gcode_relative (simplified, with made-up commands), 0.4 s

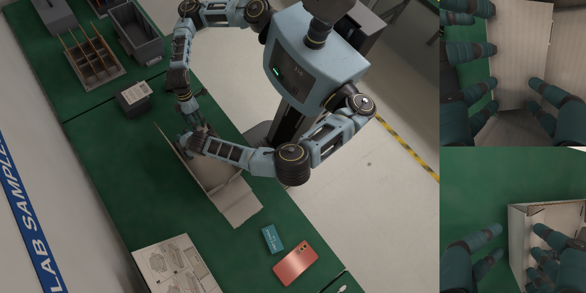R 419 -139 83, -1 37 -93, -4 93 37, 39, tips 19 -21 131, 19 34 131, -19 34 131, -19 -22 131. L 496 -78 78, 2 -48 -88, -3 88 -48, 40, tips 18 28 131, 19 -28 131, -19 -28 131, -19 28 131. Base. Camera 663 366 1102, -24 -32 -91, -83 56 2

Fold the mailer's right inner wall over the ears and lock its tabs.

T1 G91 G1 X2.3 Y27.6 Z-8.7 A-11.0 B-0.4 C-0.4 S28.5
T1 M100 (thumb) 0.0 0.3 1.1
T1 M100 (index) 0.0 -5.7 0.4
T1 M100 (middle) 0.0 -4.9 0.2
T1 M100 (ring) 0.0 -0.7 1.3
T2 G91 G1 X0.1 Y-0.3 Z0.4 A0.0 B0.0 C0.0 S24.7
